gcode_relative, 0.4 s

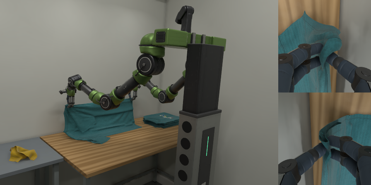R 797 -267 1046, 21 2 -98, -97 -12 -21, 0, tips 0 -4 145, 12 12 146, -12 12 146. L 798 344 1046, 21 -3 -98, 97 -12 21, 0, tips 0 7 145, 12 -10 147, -12 -10 146. Base. Camera -807 1124 1449, 72 -67 -16, -67 -74 5

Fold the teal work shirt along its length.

T1 G91 G1 X10.5 Y0.0 Z3.2 A-0.1 B-0.1 C0.0 S0.0
T2 G91 G1 X10.4 Y-0.7 Z2.8 A-0.2 B-0.2 C0.0 S0.0
